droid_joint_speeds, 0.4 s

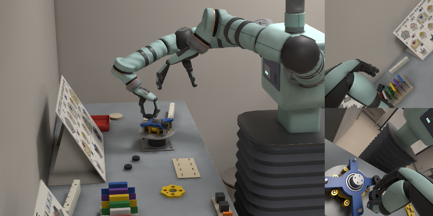R joints 77 46 -82 63 161 -118 -86, 478 -219 142, 0 -1 -100, -91 42 0, 21, tips 12 22 104, 18 55 106, 4 57 105. L joints 100 88 -70 126 110 -92 91, 437 240 404, 0 0 -100, -100 0 0, 81, tips 13 10 103, 18 -89 104, 3 -90 105. Torso joints 306. Base. Camera 643 1691 859, -11 -93 -34, -99 11 0

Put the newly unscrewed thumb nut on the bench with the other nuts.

[-0.32, 0.07, 0.39, 0.48, -0.74, 1.37, 1.07, 0.92, 0.004, 0.001, -0.002, 0.000, 0.000, 0.000, 0.000, 0.000, 0.000, 0.00, 0.00, 0.00, 0.00, 0.00, 0.00, -0.01, 0.00, 0.000, 0.000, 0.000, 0.000, 0.000, 0.000, 0.000, 0.000, 0.000, -0.001, 0.000, 0.000, 0.000]
